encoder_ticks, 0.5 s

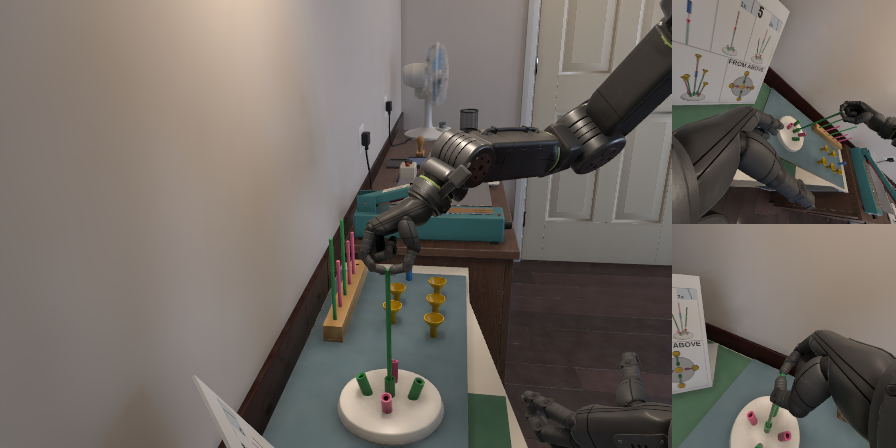R joints 8 40 -22 109 27 -51 60, 526 -214 192, 19 47 -86, 95 -30 5, 0, tips 15 29 90, 16 45 92, 5 38 54, -9 35 48, -18 35 44. L joints -9 10 -4 106 71 -66 35, 397 50 191, -22 -96 -15, -88 13 45, 81, tips 13 10 103, 18 -89 104, 3 -90 105, -11 -90 102, -24 -88 86. Torso joints 891. Base. Camera 678 455 533, -12 -93 -36, -99 15 -5
2139,2505,1801,3284,2360,1469,2728,0,15,29,90,16,45,92,5,38,54,-9,35,48,-18,35,44,1947,2164,2007,3255,2856,1293,2451,81,13,10,103,18,-89,104,3,-90,105,-11,-90,102,-24,-88,86,891,0,0,2048

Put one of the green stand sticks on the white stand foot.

2125,2502,1801,3251,2370,1516,2714,0,15,33,89,17,41,89,5,37,54,-9,35,48,-18,34,44,1947,2164,2007,3255,2856,1293,2451,81,13,10,103,18,-89,104,3,-89,105,-11,-90,102,-24,-88,86,891,0,0,2048
